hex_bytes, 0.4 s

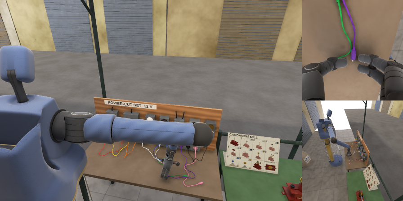R 99 1176 1021, -13 99 4, -32 0 -95, 26, tips 0 -25 158, 15 23 160, -15 24 160. Base. Camera 1197, -1 46 89, 100 1 0

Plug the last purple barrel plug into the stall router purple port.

7E58068547F88007E0D548007F980B8007FE8058007FD806800800800
